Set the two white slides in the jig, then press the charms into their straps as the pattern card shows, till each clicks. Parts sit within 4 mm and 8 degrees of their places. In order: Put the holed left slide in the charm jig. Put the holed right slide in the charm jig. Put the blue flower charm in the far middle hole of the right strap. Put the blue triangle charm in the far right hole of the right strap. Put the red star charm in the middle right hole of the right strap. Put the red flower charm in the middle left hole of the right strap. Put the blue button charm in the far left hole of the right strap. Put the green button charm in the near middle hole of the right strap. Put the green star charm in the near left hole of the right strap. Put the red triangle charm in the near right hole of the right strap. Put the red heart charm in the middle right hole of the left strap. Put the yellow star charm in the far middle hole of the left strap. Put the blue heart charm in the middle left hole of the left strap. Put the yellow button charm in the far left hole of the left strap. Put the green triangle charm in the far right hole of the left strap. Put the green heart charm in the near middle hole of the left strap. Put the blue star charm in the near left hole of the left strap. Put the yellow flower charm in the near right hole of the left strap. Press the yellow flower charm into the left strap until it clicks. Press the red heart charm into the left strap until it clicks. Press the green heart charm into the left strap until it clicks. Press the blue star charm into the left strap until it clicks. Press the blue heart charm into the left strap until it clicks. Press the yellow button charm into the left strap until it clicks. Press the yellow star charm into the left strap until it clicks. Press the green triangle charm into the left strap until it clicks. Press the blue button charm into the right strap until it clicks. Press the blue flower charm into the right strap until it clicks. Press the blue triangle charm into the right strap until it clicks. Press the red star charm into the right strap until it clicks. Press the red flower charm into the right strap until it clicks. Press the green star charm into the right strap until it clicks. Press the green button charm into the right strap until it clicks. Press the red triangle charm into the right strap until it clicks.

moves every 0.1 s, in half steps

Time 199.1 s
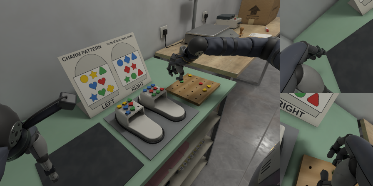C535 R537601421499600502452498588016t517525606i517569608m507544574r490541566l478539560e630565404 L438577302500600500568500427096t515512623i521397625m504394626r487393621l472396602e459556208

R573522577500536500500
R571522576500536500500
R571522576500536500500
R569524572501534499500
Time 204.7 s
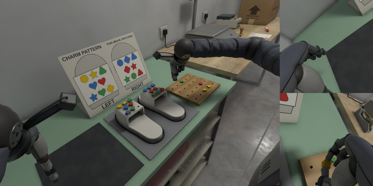C535 R533599417500600503503497600006t518532606i518561608m507544566r490541559l478540553e611563406 L438578302500600500568500427096t515512623i521397625m504394626r487393621l472396602e459556208

R425478422e411436488
R427480421e411428480
R427484421e410428470
R427486421e409430460
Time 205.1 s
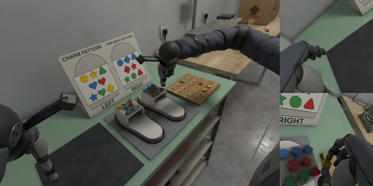C535 R519595402500600503503497600006t518532606i518561608m507544566r490541559l478540553e592548402 L438578302500600500568500427096t515512623i521397625m504394626r487393621l472396602e459556208

R425486419e411430450
R425490419e412432440
R428494422e417440433
R434500428e424466438
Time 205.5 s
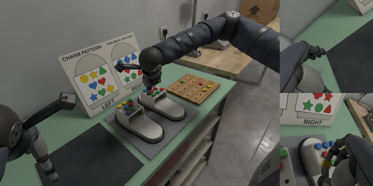C535 R500593383500600503503497600006t518532606i518561608m507544566r490541559l478540553e572534390 L437577302500600500568500427096t515512623i521397625m504394626r487393621l472396602e459556208

R442508437e433496448
R458518457e453510465
R476520475
R490512490
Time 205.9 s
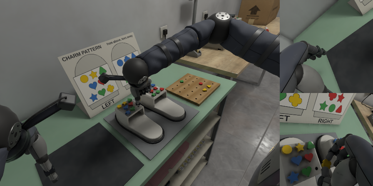C535 R491595373500600503503497600006t518532606i518561608m507544566r490541559l478540553e561534382 L437578302500600500568500427096t515512623i521397625m504394626r487393621l472396602e459556208

R499506496
hold
hold
hold
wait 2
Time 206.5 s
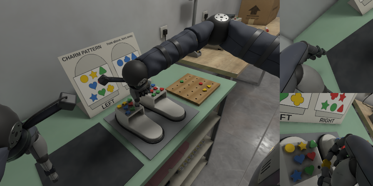C535 R490596372500600502503498600006t518532606i518561608m507544566r490541559l478540553e561535381 L437578302500600500568500427096t515512623i521397625m504394626r487393621l472396602e459556208

hold
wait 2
R500510500500506500500
R501520501500512500500
R500522500
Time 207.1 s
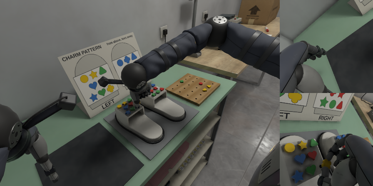C535 R491598372500600502507498600006t518532606i518561608m507544566r490541559l478540553e560536381 L438578302500600500568500427096t515512623i521397625m504394626r487393621l472396602e459556208

R500518500500504500500
R500516500
R501512501
R500508500
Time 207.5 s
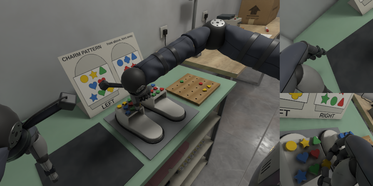C535 R490602373500600502509498600006t518532606i518561608m507544566r490541559l478540553e559538381 L437578302500600500568500427096t515512623i521397625m504394626r487393621l472396602e459556208

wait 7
Rt500501499m500501499r500501499l500501499
Rt500501500i500498500
Rt500499500i500501500m500499500r500499500l500499500
Rt500498500i500502500m500499501r500499501l500499501
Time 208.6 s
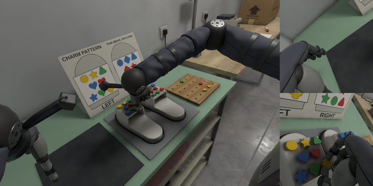C535 R490602372500600502509498600007t518531606i518562608m507544566r490542558l478541553e559539381 L437578302500600500568500427096t515512623i521397625m504394626r487393621l472396602e459556208

Rt500496500i500503499
Rt500495501i500504500
Rt499496500i499506500m500500503r500500502l501500502
Ri499504500m500500505r500500503
